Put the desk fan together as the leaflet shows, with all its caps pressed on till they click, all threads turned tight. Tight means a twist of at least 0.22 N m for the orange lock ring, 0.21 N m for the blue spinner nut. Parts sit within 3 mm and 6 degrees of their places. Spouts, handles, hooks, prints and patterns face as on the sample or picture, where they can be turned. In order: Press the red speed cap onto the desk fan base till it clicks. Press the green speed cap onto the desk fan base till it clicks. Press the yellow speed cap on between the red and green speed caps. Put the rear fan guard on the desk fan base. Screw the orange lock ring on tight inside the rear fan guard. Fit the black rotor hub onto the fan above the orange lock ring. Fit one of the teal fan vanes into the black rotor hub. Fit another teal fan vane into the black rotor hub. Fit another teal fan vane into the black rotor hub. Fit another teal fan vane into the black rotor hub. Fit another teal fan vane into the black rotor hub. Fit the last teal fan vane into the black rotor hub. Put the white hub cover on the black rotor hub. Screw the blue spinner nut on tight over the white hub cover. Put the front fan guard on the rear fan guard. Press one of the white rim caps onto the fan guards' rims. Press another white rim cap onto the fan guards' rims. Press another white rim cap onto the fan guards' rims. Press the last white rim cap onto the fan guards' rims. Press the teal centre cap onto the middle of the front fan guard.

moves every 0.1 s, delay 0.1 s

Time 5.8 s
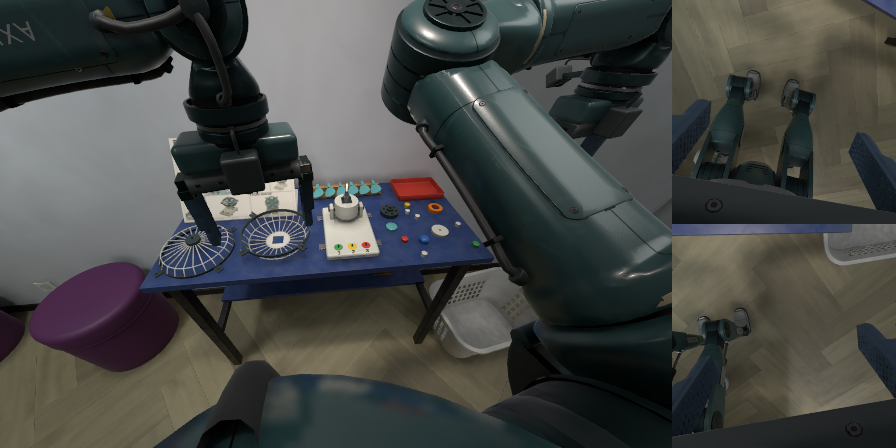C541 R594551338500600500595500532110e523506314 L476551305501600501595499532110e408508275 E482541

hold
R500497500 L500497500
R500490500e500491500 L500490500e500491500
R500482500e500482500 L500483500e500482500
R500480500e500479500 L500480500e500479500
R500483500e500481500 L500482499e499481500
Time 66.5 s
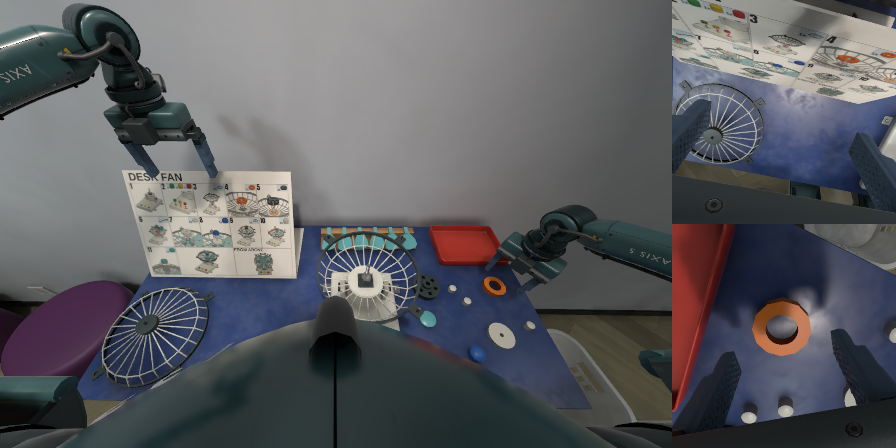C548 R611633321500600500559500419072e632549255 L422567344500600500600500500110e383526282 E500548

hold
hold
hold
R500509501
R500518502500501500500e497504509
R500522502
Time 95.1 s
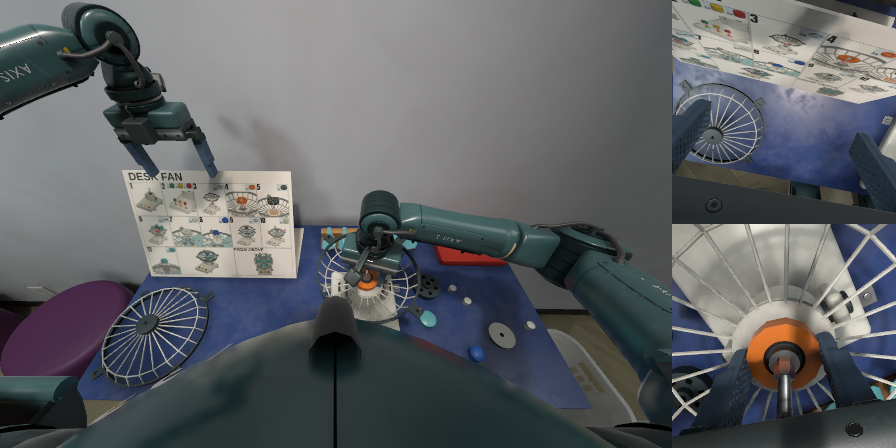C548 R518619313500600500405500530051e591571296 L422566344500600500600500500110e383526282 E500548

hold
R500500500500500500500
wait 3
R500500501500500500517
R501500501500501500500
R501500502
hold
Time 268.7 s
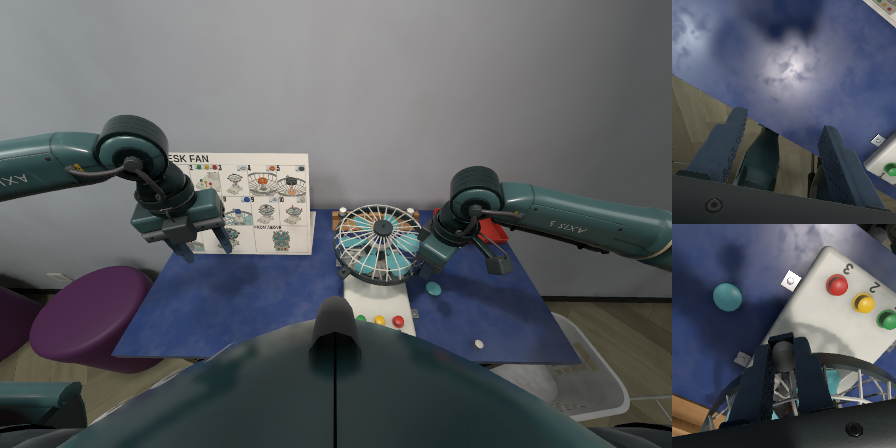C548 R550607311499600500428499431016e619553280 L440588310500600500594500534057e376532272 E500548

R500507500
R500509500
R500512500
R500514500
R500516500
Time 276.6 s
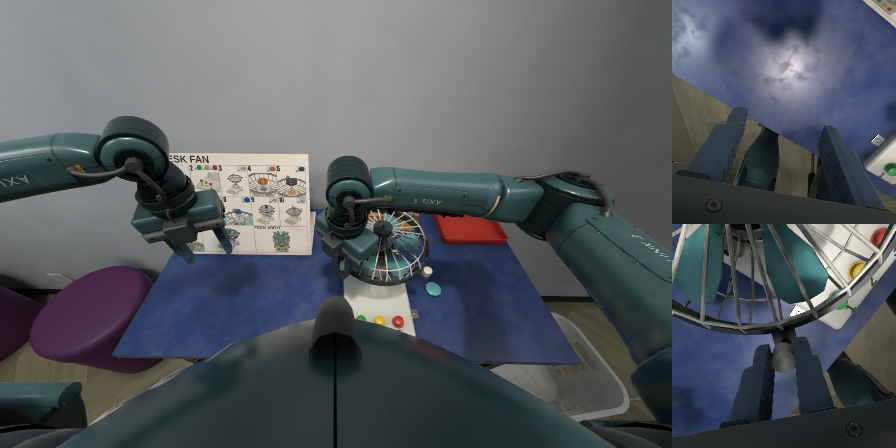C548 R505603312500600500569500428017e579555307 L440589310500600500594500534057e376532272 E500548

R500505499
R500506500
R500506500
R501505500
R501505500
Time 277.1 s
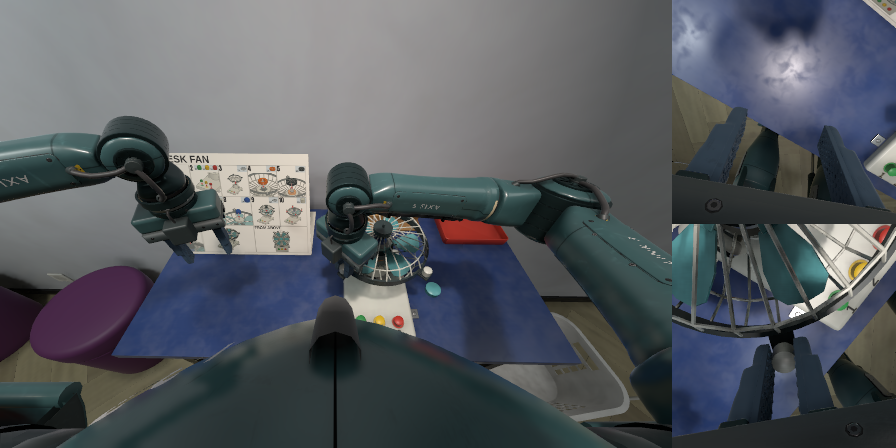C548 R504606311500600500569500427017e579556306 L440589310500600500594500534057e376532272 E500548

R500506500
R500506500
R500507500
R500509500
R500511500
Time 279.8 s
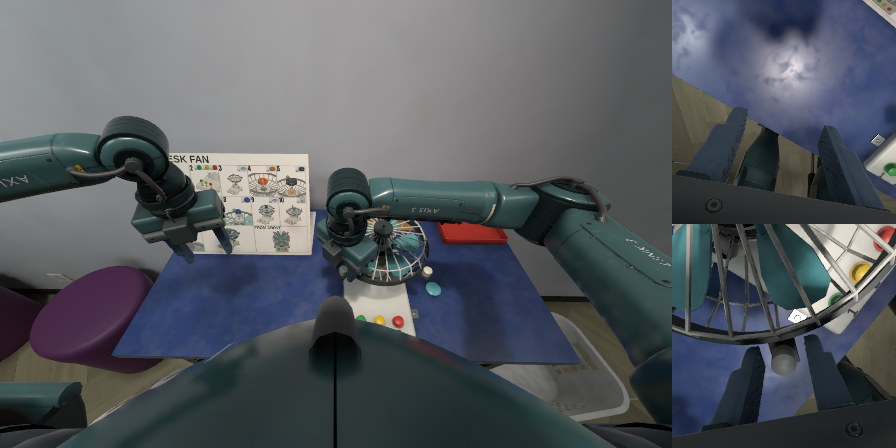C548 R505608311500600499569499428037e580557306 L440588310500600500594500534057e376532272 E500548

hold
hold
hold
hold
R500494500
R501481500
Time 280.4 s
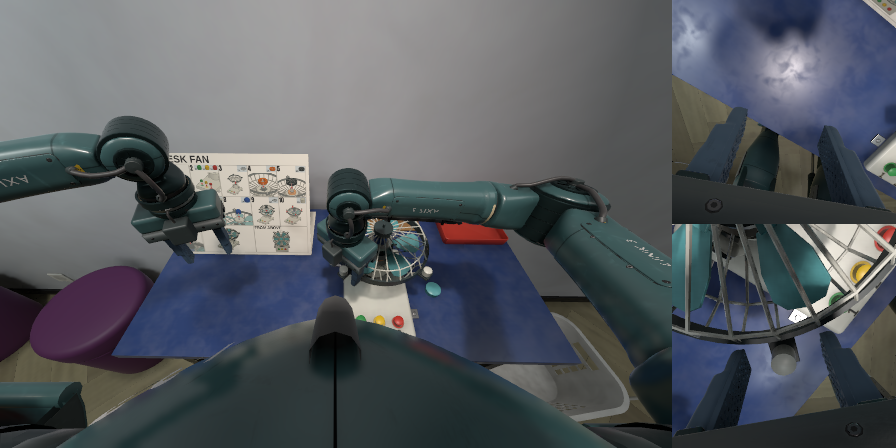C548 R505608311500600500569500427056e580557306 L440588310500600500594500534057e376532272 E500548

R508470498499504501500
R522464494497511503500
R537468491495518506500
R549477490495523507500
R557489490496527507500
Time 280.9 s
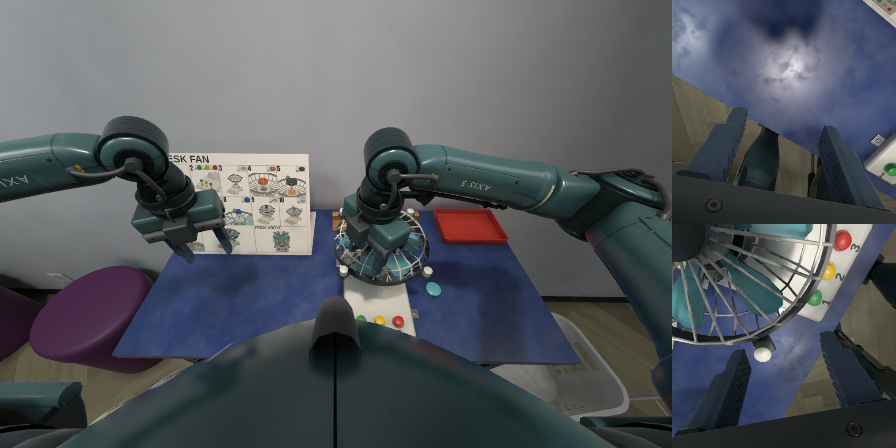C548 R517591309493600496553500415056e591551303 L440589310500600500594500534057e376532272 E500548

R560499492497529507500
R559510495497529507500
R556519500498530506500
R552528505499531506500
R546538509501531506500
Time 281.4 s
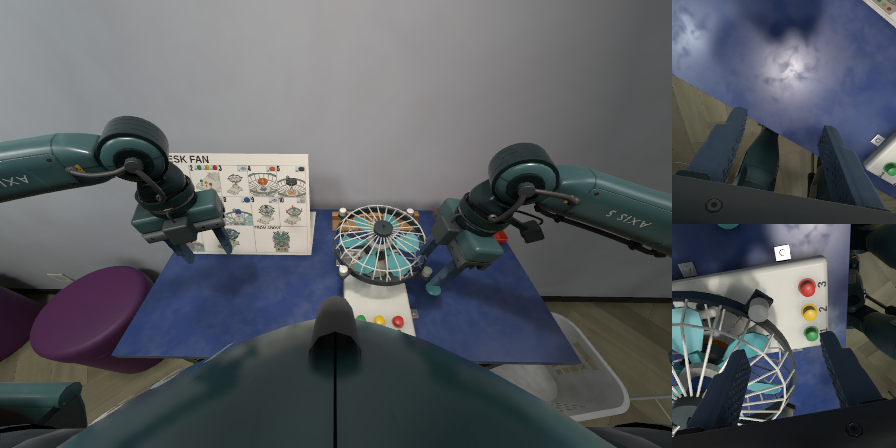C548 R549596307477597500499500400056e624550273 L440588310500600500594500534057e376532272 E500548

R538546514501531506500
R528552518502529506500
R520553520503526505500
R513548518503522504500
R508539515502517503500
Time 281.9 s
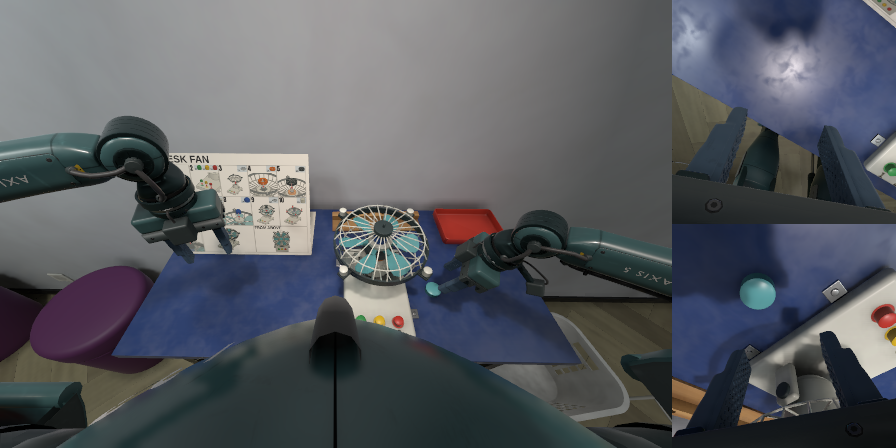C548 R566622315471594517448499415056e632550253 L440588310500600500594500534057e376532272 E500548

R504528512502512502500
R502517507502507501500
R501507503501503500500
R500501501500501500500
hold
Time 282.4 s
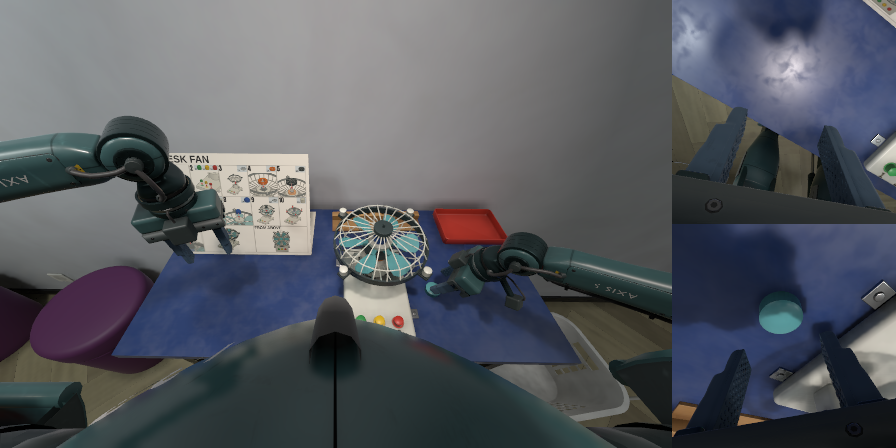C548 R568633320472593524434500424056e631555254 L440588310500600500594500534057e376532272 E500548

hold
R499508500
R498516501
R498520500e496508506
R498521500501500500500e496506507
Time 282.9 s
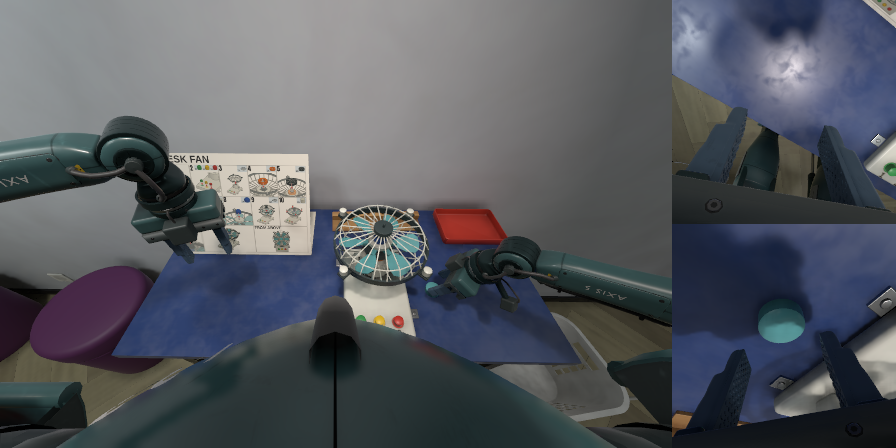C548 R567638320472593524434499425056e630557255 L440588310500600500594500534057e376532272 E500548

R500517500e497506504
R500512500
R500507500
hold
hold
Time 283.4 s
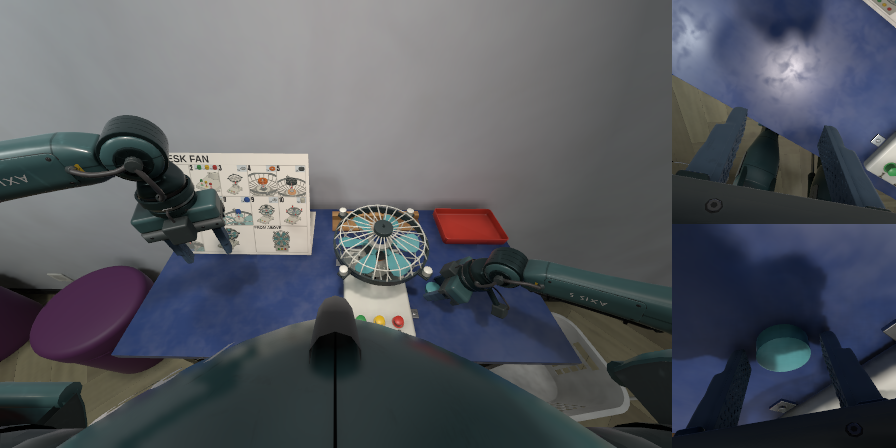C548 R567645320472593525434500425056e628560257 L440588310500600500594500534057e376532272 E500548

hold
R500500500500500500460
R500500500500500500460
R500500500500500500460
R500500500500500500460
R500500500500500500490
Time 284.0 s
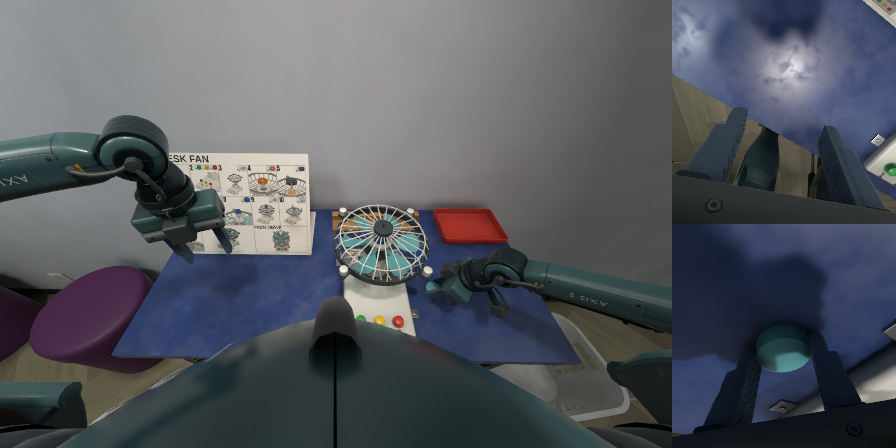C548 R567645320472593525434500425039e629560257 L440588310500600500594500534057e376532272 E500548

R500500500500500500490
R500493500500500500490
R500481500
R500466500
R501453501499501500500
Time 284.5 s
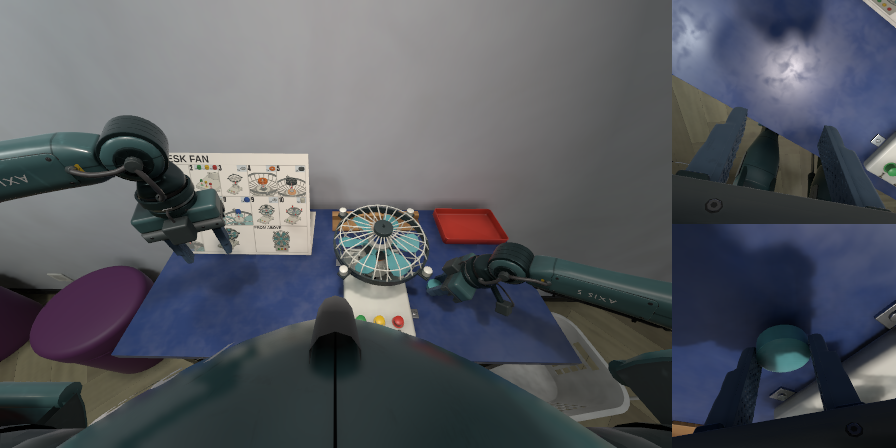C548 R567639320472593525434500425038e629558256 L440588310500600500594500534057e376532272 E500548

R500444502
R497441504500501500500
R492441506
R486443507500501500500
R477447510
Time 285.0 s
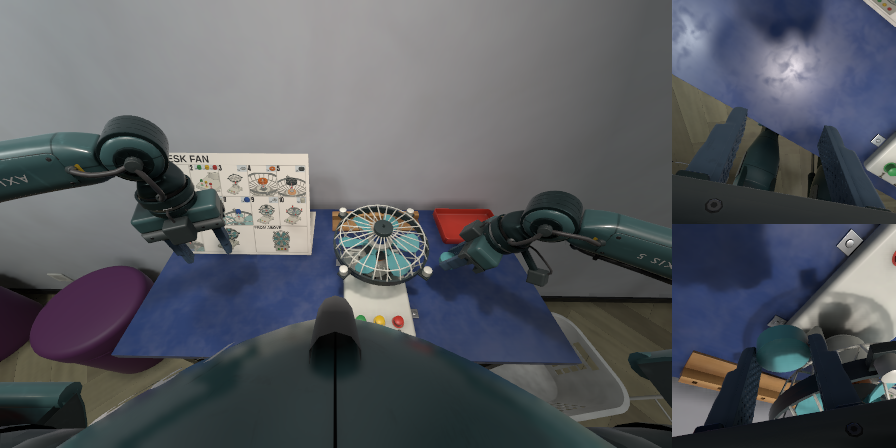C548 R565607322472593525433500426038e632548254 L440588310500600500594500534057e376532272 E500548

R469451512e488501534
R461458514e481501545
R454466515500499500500
R450475515
R451483516500499500500
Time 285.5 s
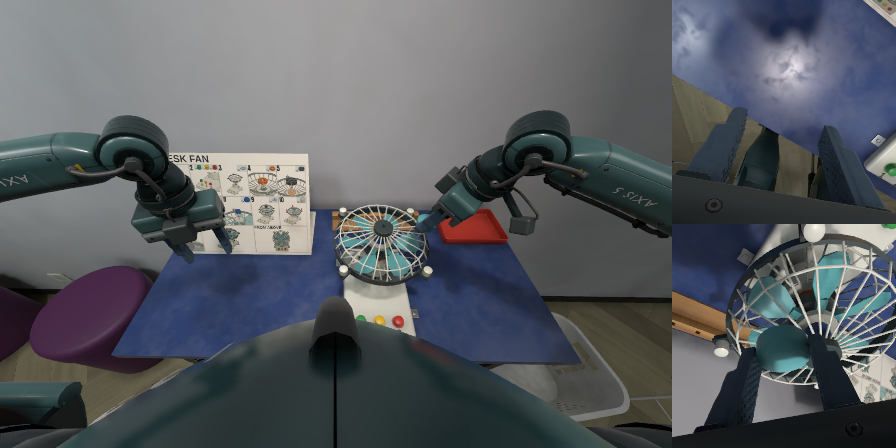C548 R544584329472593525433500426038e624549273 L440588310500600500594500534057e376532272 E500548

R458496513
R469510509500499500500
R482518505
R493520502
R499514501
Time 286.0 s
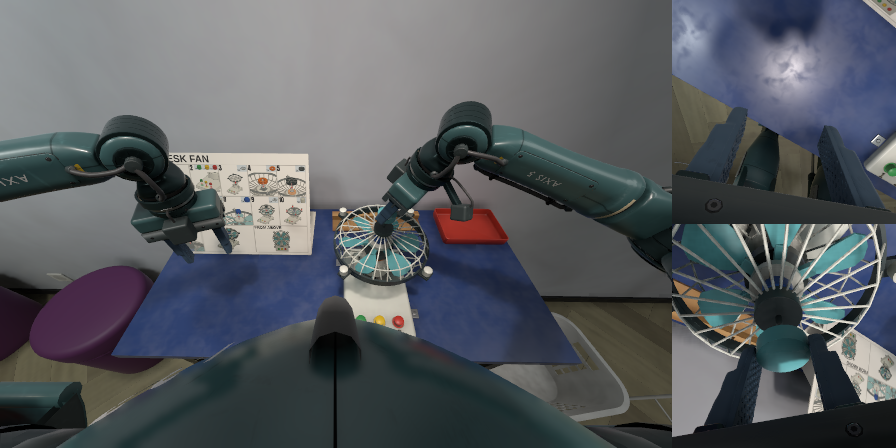C548 R527586334472593524434500425038e609552291 L440588310500600500594500534057e376532272 E500548

R500507500
hold
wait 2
R501500500
R502501500
R501503500
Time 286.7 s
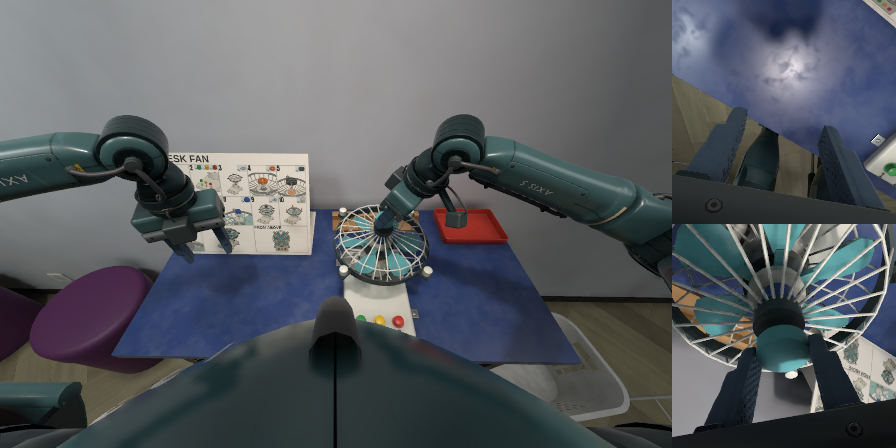C548 R527589334472593524434500425038e609554290 L440588310500600500594500534057e376532272 E500548

R500505500
R500506500
R500506500
R500505500
R500505500
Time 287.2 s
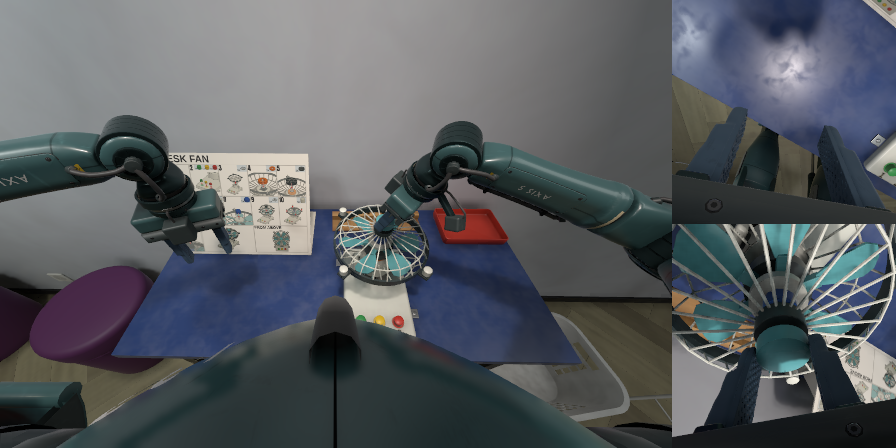C548 R527592334472593524434500425038e609555289 L440588310500600500594500534057e376532272 E500548

R500506500
R500506500
R501507500500500500500
R501509500
R501512500
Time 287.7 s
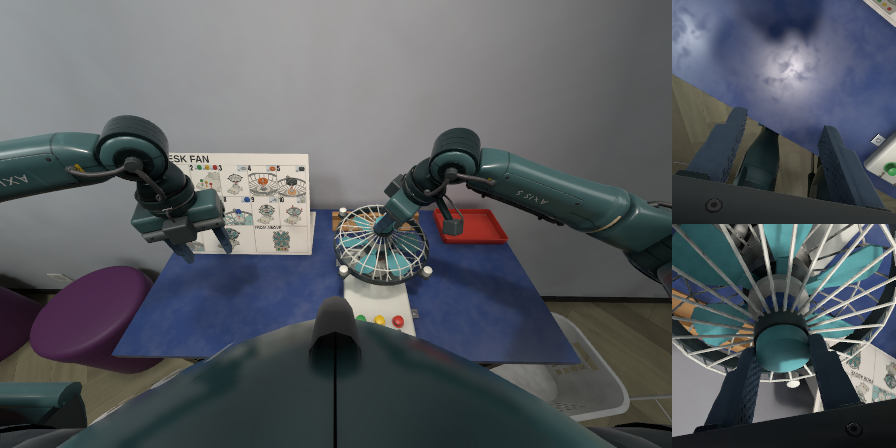C548 R527593334471592525434500425038e610556289 L440588310500600500594500534057e376532272 E500548

R501514500
R500516500
R501518499
R501519499 L500501502
R500501502500500500500
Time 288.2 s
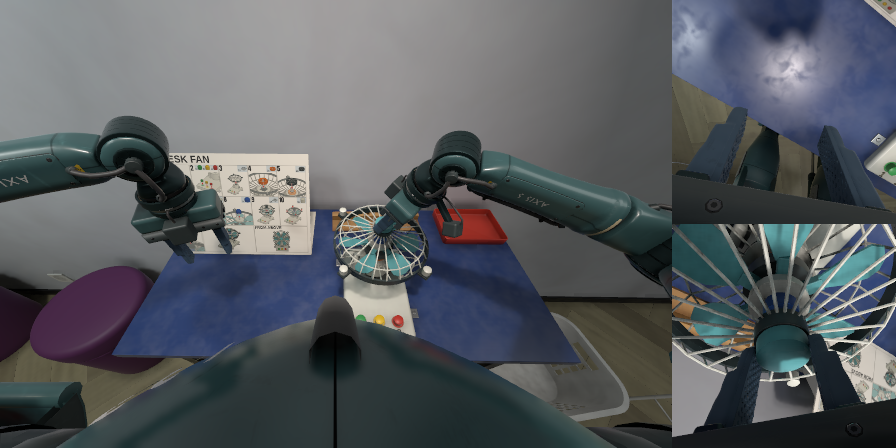C548 R527594335470592527434501425039e610557289 L440588310500600500594500534057e376532273 E500548

R500500501498500499500
hold
hold
hold
hold
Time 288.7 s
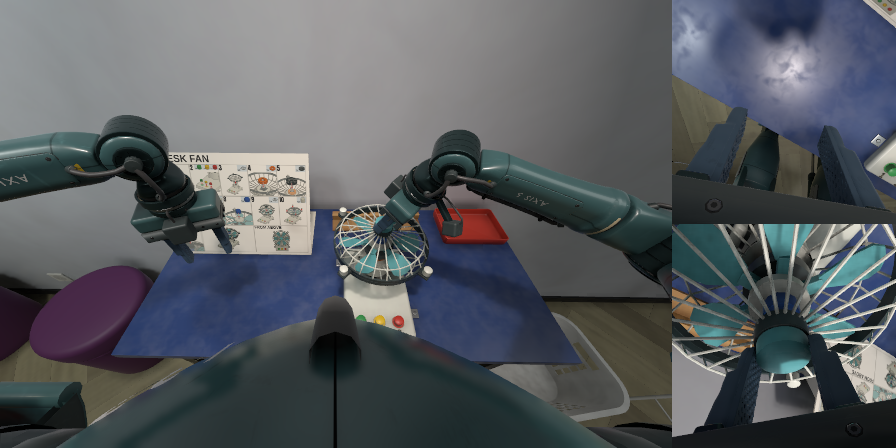C548 R527594334471592526434501425038e610556289 L440588310500600500594500534057e376532272 E500548

R501500500499500500531
R501500499499500499500
hold
hold
hold
hold
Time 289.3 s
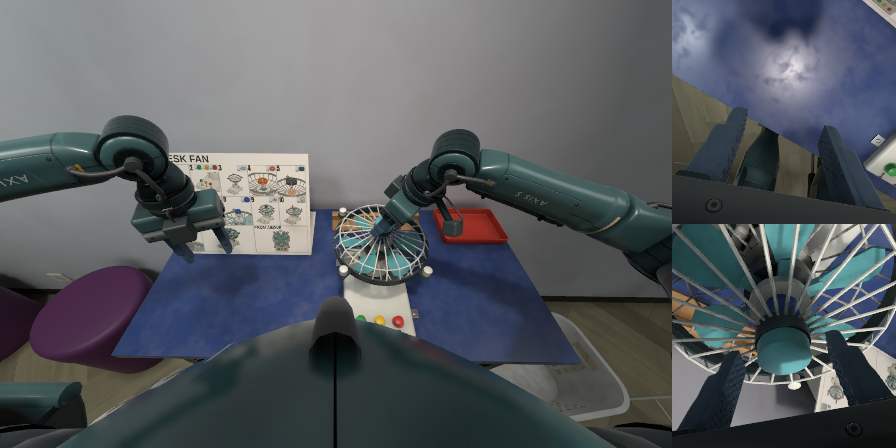C548 R527594334472593525434501425069e610556289 L440588310500600500594500534057e376532272 E500548

hold
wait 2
R500494500
R500485500
R500477500
R500472500
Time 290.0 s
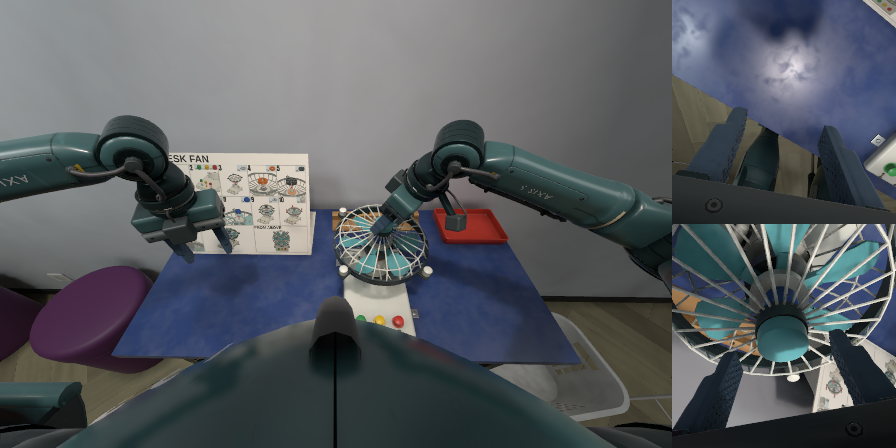C548 R527589334472593525434500425069e610555289 L440588310500600500594500534057e376532272 E500548

R500474499
R500481500
R500489500
R500496500
hold
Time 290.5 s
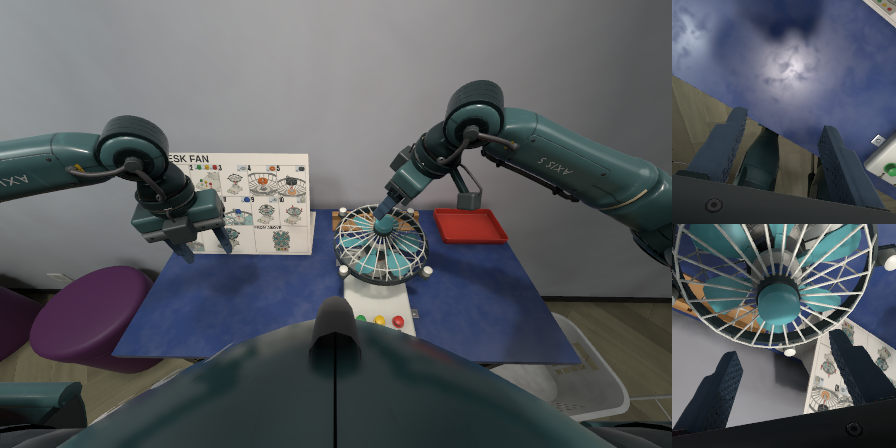C548 R527579334472593525434500425069e609550292 L440588310500600500594500534057e376532272 E500548

hold
hold
hold
hold
hold
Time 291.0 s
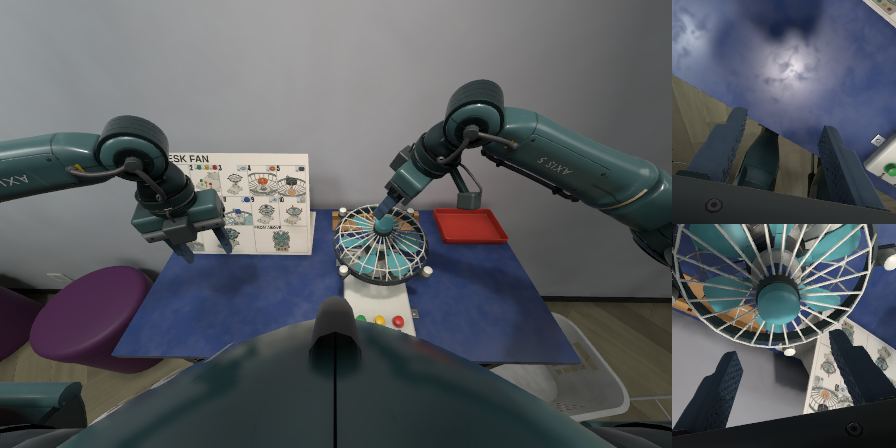C548 R527579334472593525434500425069e609550292 L440588310500600500594500534057e376532272 E500548

hold
hold
hold
hold
hold
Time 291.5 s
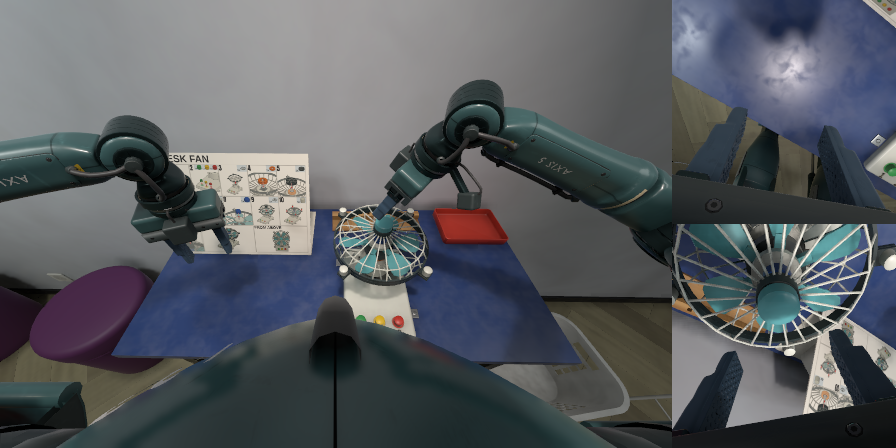C548 R527579334472593525434500425069e609550292 L440588310500600500594500534057e376532272 E500548

done
